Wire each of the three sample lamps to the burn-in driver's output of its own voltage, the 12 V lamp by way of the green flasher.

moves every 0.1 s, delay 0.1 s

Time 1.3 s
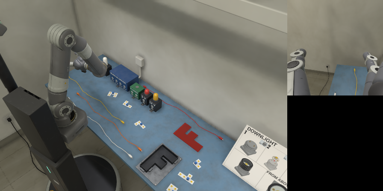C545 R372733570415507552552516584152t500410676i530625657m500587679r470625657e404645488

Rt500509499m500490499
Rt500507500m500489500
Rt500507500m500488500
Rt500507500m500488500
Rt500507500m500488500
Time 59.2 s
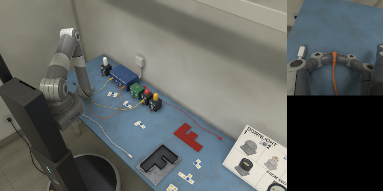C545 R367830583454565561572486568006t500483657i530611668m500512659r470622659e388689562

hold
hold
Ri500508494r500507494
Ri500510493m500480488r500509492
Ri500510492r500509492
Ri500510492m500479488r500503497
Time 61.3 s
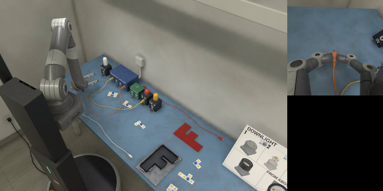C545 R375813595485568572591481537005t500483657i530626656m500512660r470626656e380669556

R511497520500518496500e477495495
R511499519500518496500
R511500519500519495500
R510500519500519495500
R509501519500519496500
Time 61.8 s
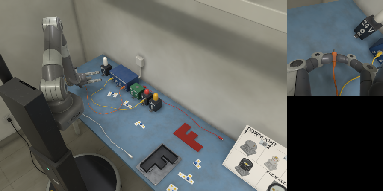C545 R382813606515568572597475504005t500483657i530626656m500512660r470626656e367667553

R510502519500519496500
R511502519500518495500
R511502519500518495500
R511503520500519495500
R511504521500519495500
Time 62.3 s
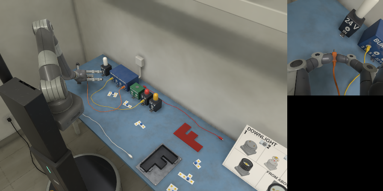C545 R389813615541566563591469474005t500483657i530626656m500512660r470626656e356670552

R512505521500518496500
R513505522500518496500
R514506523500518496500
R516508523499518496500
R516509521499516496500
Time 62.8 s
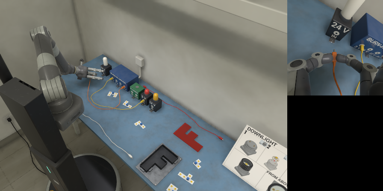C545 R397816627565562544574462444005t500483657i530626656m500512660r470626656e349682554

R515509518500512497500
R513508515500507499500
R511507512500503500500
R509505509
R506503505
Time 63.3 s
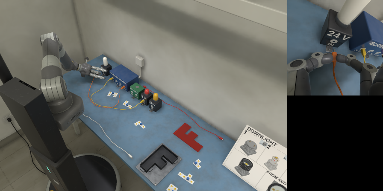C545 R405821635573560532563459433005t500483657i530626656m500512660r470626656e358696560

hold
R501500500
hold
hold
R501500502500501500500
R503500504500502500500
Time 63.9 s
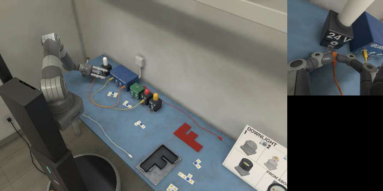C545 R406821636573560532563460433005t500483657i530626656m500512660r470626656e358697560

R504500505500502501500
R504500505499502501500
R503499505
R503500503
R503500503
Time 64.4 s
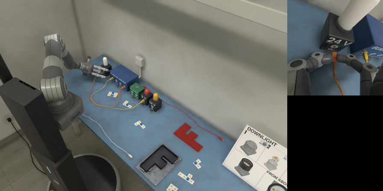C545 R407821638574561529561459432005t500483657i530626656m500512660r470626656e361699561

R503499503
R503499503
R503500503
R504501503
R505501504
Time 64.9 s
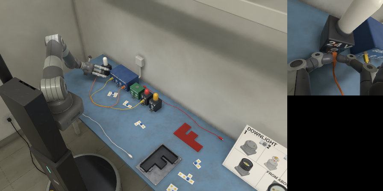C545 R409821640574561529561459432005t500483657i530626656m500512660r470626656e362700561

R506501506
R507501507
R507501507
R508502507
R508502507
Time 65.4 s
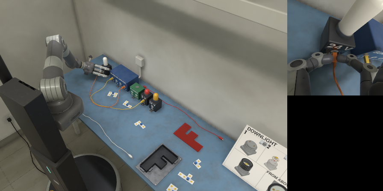C545 R410821641574561529561459432006t500484657i530626656m500512659r470626656e363700561

R505501505
hold
hold
R503500503
R501500501
R501500500
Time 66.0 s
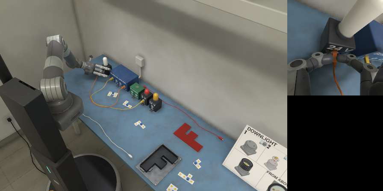C545 R410821641573561530561460432006t500484657i530626656m500513659r470626656e364701561

R500500499
hold
hold
R501500500t500510494m500484491r500504497
Rt500503498m500494497r500501499
R501500501t500499500m500501500r500499500
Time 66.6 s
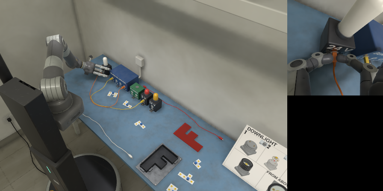C545 R410821641574561530561459432005t500483657i530626656m500512660r470626655e364700561

Rt500498500m500502500r500497503
Rt500497500m500503500r500500501
R501500500t500496500m500503500
Rt500494500m500507500
Rt500497500i500499501r500499501
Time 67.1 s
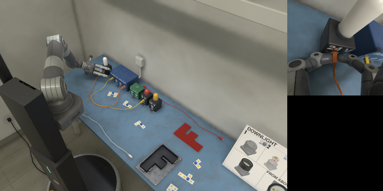C545 R410821641574561530561459432012t500480657i530626656m500516660r470626656e364700561

Rm500504500
R499499500t500500501
R497494499
R493488498
R489481493
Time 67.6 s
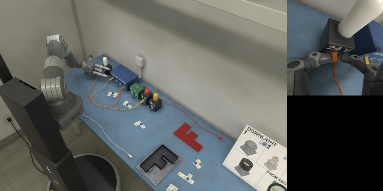C545 R410820641574561530561459432021t500477658i530625657m500521660r470625657e363699561

R486477486501499500500
R484480477502494502500
R482486469503489503500
R482492465503487504500
R482496465503486504500
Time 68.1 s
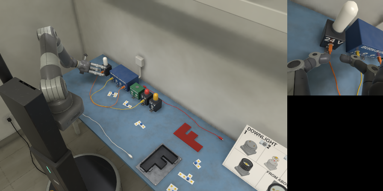C545 R401810632568562539568464437021t500477658i530625657m500521660r470625657e355682556

R484498467503486504500e472481481
R487500470502486504500e486485488
R487500473502485504500e503486495
R488501473502484504500e512488500
R486502473502483504500e515491503
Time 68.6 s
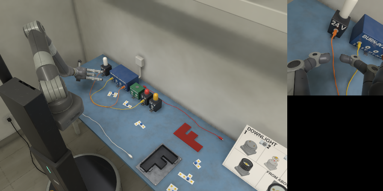C545 R392809615550564559586472457021t500477658i530625657m500521660r470625657e346671548

R486501475502483504500e517494505
R487501476502483503500
R488501476501483503500
R488502477501482503500
R488501478501482503500
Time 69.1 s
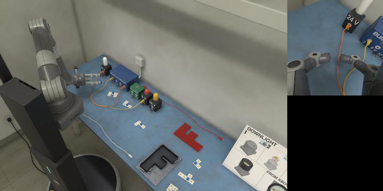C545 R383810599522565573597479490021t500477658i530625657m500521660r470625657e356668551

R489501478501482503500
R489501479501482503500
R490501479500482503500e515509507
R490501479500482502500
R489501479501482501500
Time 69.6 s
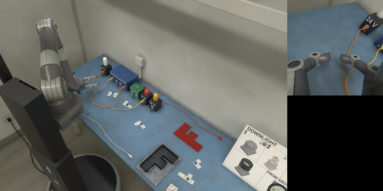C545 R376810588495565576597484519021t500477658i530625657m500521660r470625657e362670554

R489502479501482501500
R488502479500483502500e508511506
R488503479500482502500e504510506
R486504478500482501500e502513505
R485507478499482501500e499514504
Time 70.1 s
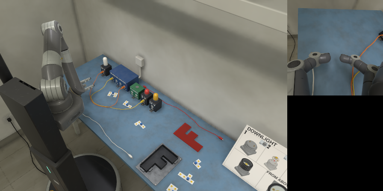C545 R367812574466565569583487553021t500477658i530625657m500521660r470625657e367677557

R483510479499483500500e495517503
R484512484500486500500e491518503
R485513490500489500500e492518502
R488515496499494500500e494514502
R491513500e495512501
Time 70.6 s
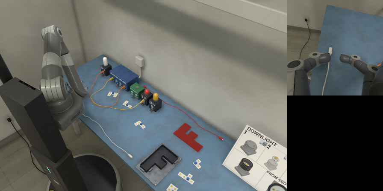C545 R359817565450565558567487573021t500477658i530625657m500521660r470625657e363684559

R495510501500499500500
R497506501
R499502501
hold
hold
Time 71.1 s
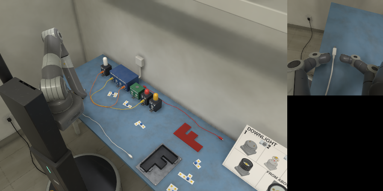C545 R356822565449565556566488574021t500477658i530625657m500521660r470625657e362689559

R498502503500501500500
R495506506500503500500
R493510507500505500500
R492512508500505500500
R493511507500504500500e494508500
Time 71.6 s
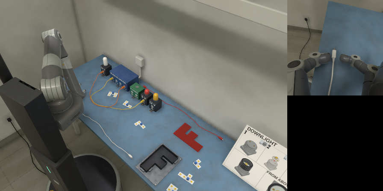C545 R353825568452565559570488571021t500477658i530625657m500521660r470625657e361690560

R495509505e494509499
R498507503
R499506502
R499504501
R499503500
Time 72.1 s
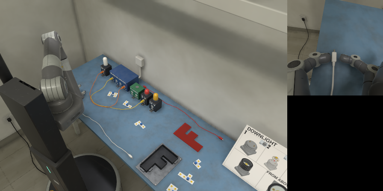C545 R351830570453565560571488569021t500477658i530625657m500521660r470625657e360694560

Rr500499501
Rr500499501
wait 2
Rt500504500m500495500r500499500
hold
Rt500504500m500495500
Rt500503500m500495500
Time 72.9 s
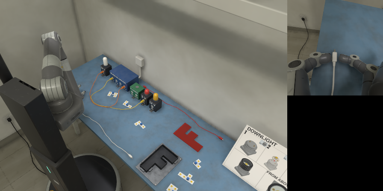C545 R351830570454565560571487569014t500480657i530625657m500517660r470624658e359694560

Rt500503500m500495500
Rt500503500m500495500
Rt500501499i500499501m500497498r500501499
Rt500506496i500494505m500489493r500498502
Rt500511493i500493506m500481488r500494505
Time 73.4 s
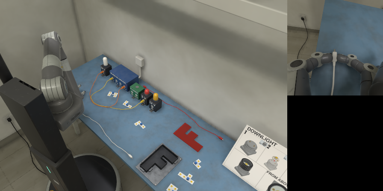C545 R352830570454565560571487569008t500482658i530625657m500514660r470623658e359694560

R499501500t500512493i500492506m500480488r500491508
Rt500513493i500492506m500480488r500489509
Ri500492506m500480488r500489509
R498502499i500492505r500490508
Ri500492505r500490508
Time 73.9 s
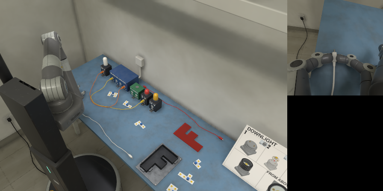C545 R352830570455565561572486568006t500483657i530613666m500512659r470621661e359694560

Ri500492505
Ri500492505r500489508
Ri500492505
Rt500513492i500493503r500490508
R498502499499500502500r500492506
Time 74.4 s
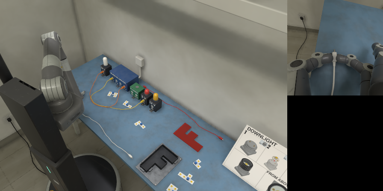C545 R352830570455565561571486568006t500483657i530601674m500512659r470620661e359694560

hold
Ri500498501
Ri500512493r500507493
Ri500513493r500509492
Ri500513492r500507494
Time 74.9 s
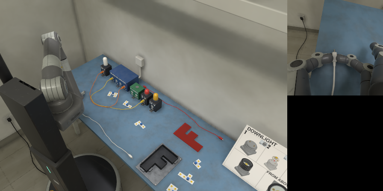C545 R352830570454565561572486568006t500483657i530601673m500512659r470622659e359694560

Ri500513492r500501500
Rt500513493i500512491r500499501
Ri500510492r500498502
Ri500508493
Ri500504497
